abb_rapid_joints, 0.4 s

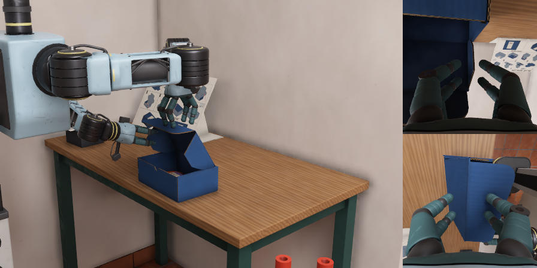R joints 90 21 -89 84 -90 91 61, 502 -51 227, 0 0 -100, -100 -3 0, 55, tips 19 -36 131, 19 36 130, -19 35 131, -19 -36 131. L joints 53 33 -101 121 -25 -94 12, 472 73 155, 95 5 -30, -6 100 -3, 30, tips 19 23 131, 19 -23 131, -19 -23 131, -19 23 131. Torso joints 751. Base. Camera -407 -1219 611, 63 73 -28, 76 -65 0
T_ROB_R: MoveAbsJ [90.5,21.2,-89.0,83.9,-89.5,91.1,60.8], vmax, fine, tool0;
T_ROB_R: g_MoveTo 55.4;
T_ROB_R: Set_thumb [18.9,-36.1,131.1];
T_ROB_R: Set_index [18.6,35.6,130.5];
T_ROB_R: Set_middle [-18.6,35.5,130.6];
T_ROB_R: Set_ring [-18.6,-35.9,131.0];
T_ROB_L: MoveAbsJ [52.9,32.8,-101.2,120.7,-24.9,-94.3,12.0], vmax, fine, tool0;
T_ROB_L: g_MoveTo 29.7;
T_ROB_L: Set_thumb [18.8,23.2,131.2];
T_ROB_L: Set_index [18.6,-22.7,131.1];
T_ROB_L: Set_middle [-18.6,-23.1,130.9];
T_ROB_L: Set_ring [-18.6,23.3,131.0];
Set_torso [751.1];
Set_base [0.0,0.0,0.0];

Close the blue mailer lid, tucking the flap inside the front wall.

T_ROB_R: MoveAbsJ [89.3,21.3,-90.0,84.2,-91.1,89.4,61.3], vmax, fine, tool0;
T_ROB_R: g_MoveTo 55.7;
T_ROB_R: Set_thumb [18.9,-36.0,131.1];
T_ROB_R: Set_index [18.6,36.0,131.5];
T_ROB_R: Set_middle [-18.6,32.7,130.9];
T_ROB_R: Set_ring [-18.6,-36.7,130.7];
T_ROB_L: MoveAbsJ [58.8,58.0,-109.9,135.1,-33.3,-73.1,14.9], vmax, fine, tool0;
T_ROB_L: g_MoveTo 29.8;
T_ROB_L: Set_thumb [18.8,23.4,131.5];
T_ROB_L: Set_index [18.6,-23.5,131.0];
T_ROB_L: Set_middle [-18.6,-23.2,130.8];
T_ROB_L: Set_ring [-18.6,23.4,130.9];
